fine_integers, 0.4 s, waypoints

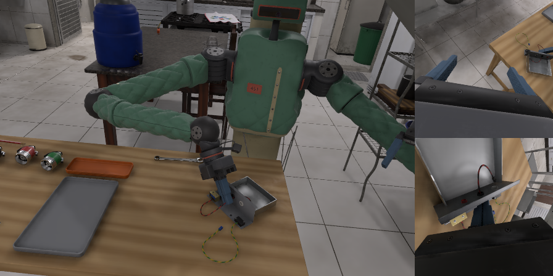R 768 -49 32, 44 47 -77, 43 64 64, 1. L 798 355 242, 62 -44 -65, -63 -77 -9, 110. Camera 1420 5 621, -84 -16 -51, -22 97 6
76786,-4876,3185,8408,25763,8987,64,79792,35508,24242,24999,-9523,12036,11000

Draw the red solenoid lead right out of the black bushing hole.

77303,-5810,3745,8416,25762,8989,0,79784,35494,24249,25001,-9534,12048,11000
